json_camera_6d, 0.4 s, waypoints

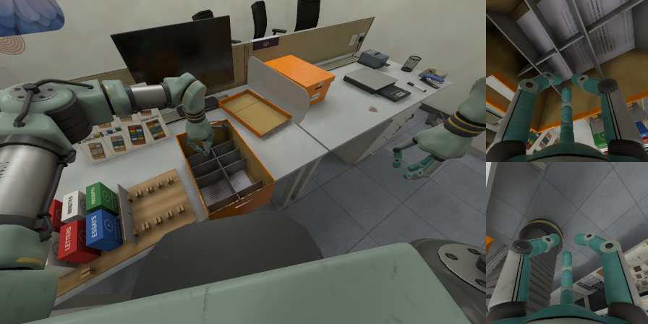R 489 19 483, -1 63 78, 64 60 -48, 28, tips 0 -22 147, 19 11 147, -19 11 147. L -150 -47 639, 0 63 77, 48 68 -56, 18, tips 0 17 147, 15 -8 147, -14 -9 147. Base. Head -10 52. Camera 624, 0 -61 -79
{"right": {"position": [0.489, 0.019, 0.483], "rotation": [0.765, -0.498, 0.408, 0.644, 0.598, -0.477], "gripper": 0.028, "thumb": [0.000, -0.022, 0.147], "index": [0.019, 0.011, 0.147], "middle": [-0.019, 0.011, 0.147]}, "left": {"position": [-0.150, -0.047, 0.639], "rotation": [0.876, -0.374, 0.306, 0.483, 0.677, -0.555], "gripper": 0.018, "thumb": [0.000, 0.017, 0.147], "index": [0.015, -0.008, 0.147], "middle": [-0.014, -0.009, 0.147]}, "base": [0.000, 0.000, 0.000], "head": [-0.174, 0.908]}

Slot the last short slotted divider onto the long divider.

{"right": {"position": [0.489, 0.019, 0.483], "rotation": [0.765, -0.499, 0.408, 0.644, 0.598, -0.477], "gripper": 0.028, "thumb": [0.000, -0.022, 0.147], "index": [0.019, 0.011, 0.147], "middle": [-0.020, 0.011, 0.147]}, "left": {"position": [-0.194, -0.043, 0.574], "rotation": [0.732, -0.538, 0.418, 0.681, 0.578, -0.449], "gripper": 0.018, "thumb": [0.000, 0.017, 0.147], "index": [0.015, -0.008, 0.147], "middle": [-0.014, -0.009, 0.147]}, "base": [0.000, 0.000, 0.000], "head": [-0.174, 0.908]}
